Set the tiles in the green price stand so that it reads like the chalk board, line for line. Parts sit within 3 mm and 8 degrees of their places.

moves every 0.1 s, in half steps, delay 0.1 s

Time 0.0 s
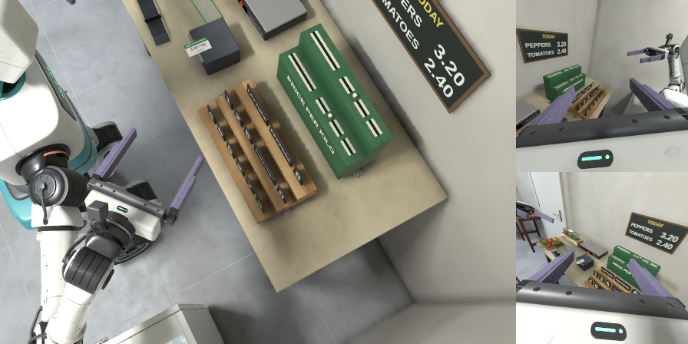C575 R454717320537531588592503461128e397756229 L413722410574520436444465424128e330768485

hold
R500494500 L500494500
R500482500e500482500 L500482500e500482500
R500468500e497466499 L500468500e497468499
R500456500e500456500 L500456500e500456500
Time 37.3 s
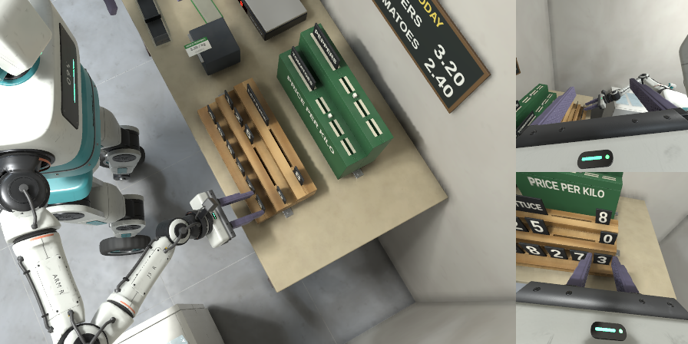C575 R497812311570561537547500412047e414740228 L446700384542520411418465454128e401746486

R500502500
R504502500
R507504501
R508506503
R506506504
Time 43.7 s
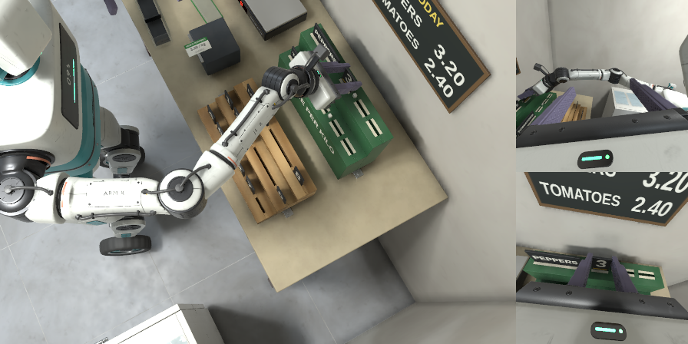C575 R556769382570561537547500412044e461728299 L446700384542520411418465454128e401746486

R500510500
R500512500
R500510500e501500502
R500506500e500498500
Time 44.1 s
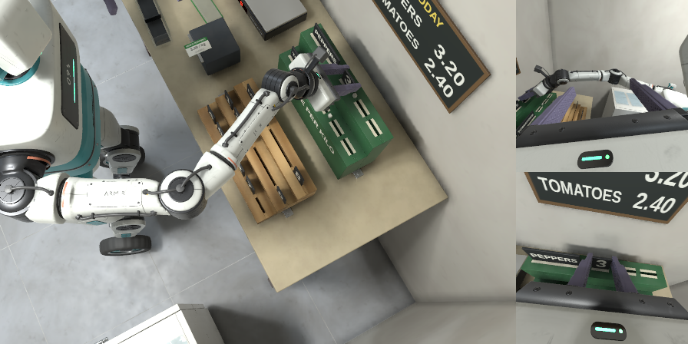C575 R556772382570561537547500412044e461729299 L446700384542520411418465454128e401746487

Re501498502
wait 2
R500500500500500500510
R500500500500500500503
R496498497
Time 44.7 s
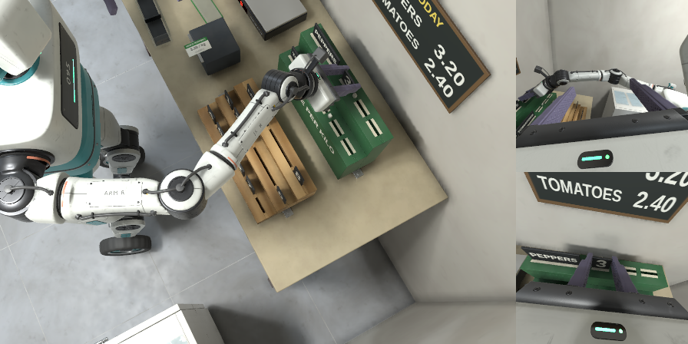C575 R556772382570561537547500412052e461729299 L446700384542520411418465454128e401746487

R485488492
R469478482
R452480471
R435494461
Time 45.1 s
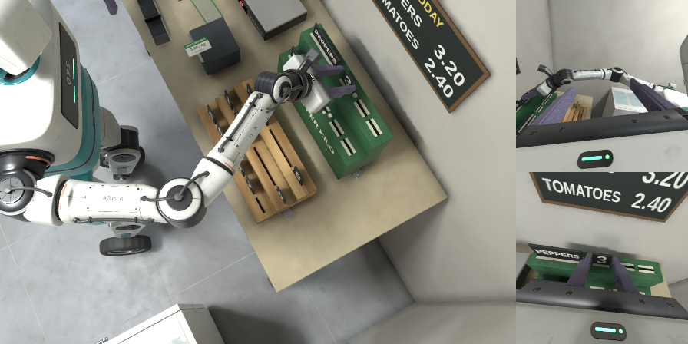C575 R549768378570561537547500412047e461727290 L446700384542519411418465454128e401746487

R426518455
R421536450
R418546449e479514423
R418548449
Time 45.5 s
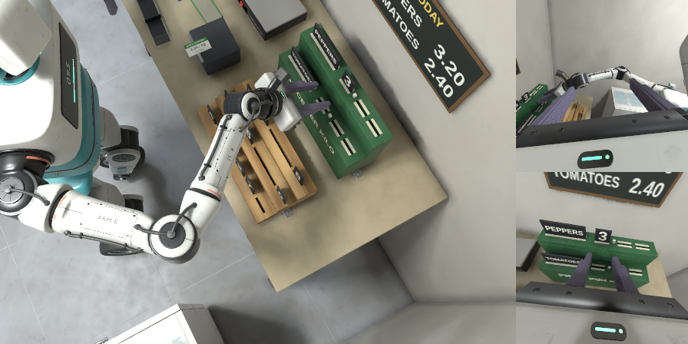C575 R532774368570561537547500412047e457729273 L446700384542519411418465454128e400746487

R418550449
R421556450
R424554451
R421554450
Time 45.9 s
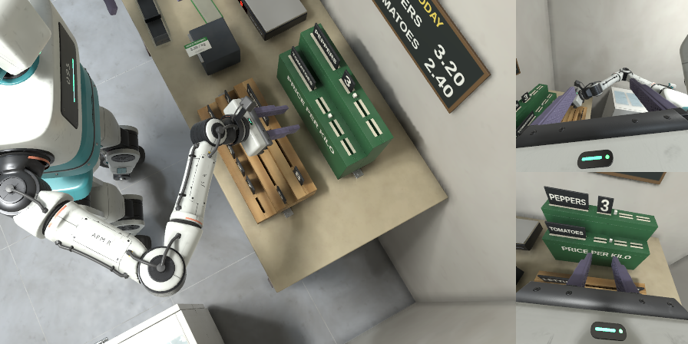C575 R515785357570561537547500412047e450734259 L446700384542519411418465454128e400746487

R421556450
R424556451
R425556453
R427556454
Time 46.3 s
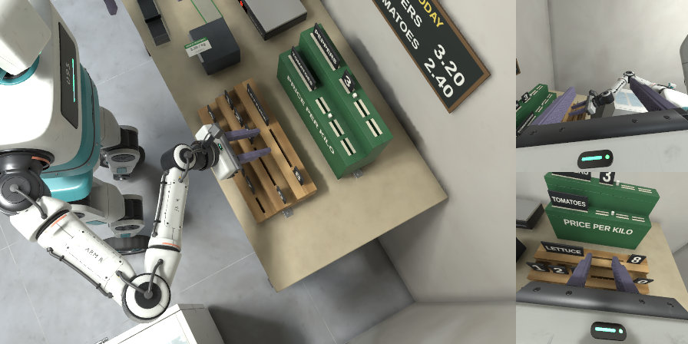C575 R497797346570561537547500412047e441741247 L446700384542520411418465454128e400746487

R431554457
R441550463
R457546473
R473538482
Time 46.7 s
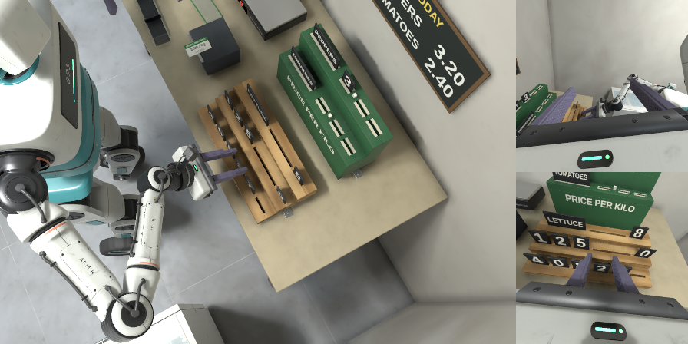C575 R484808338570561537547500412047e432747240 L446700384542520411418465454128e400746487

R490526494
R503514501
R506506504
hold
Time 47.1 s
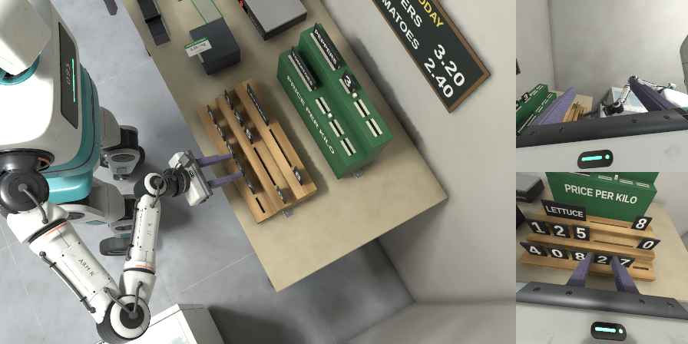C575 R483812337570561537547500412047e431749240 L446700384542520411418465454128e400746487

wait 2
R502500499
R504502498
R506504499
R508506503
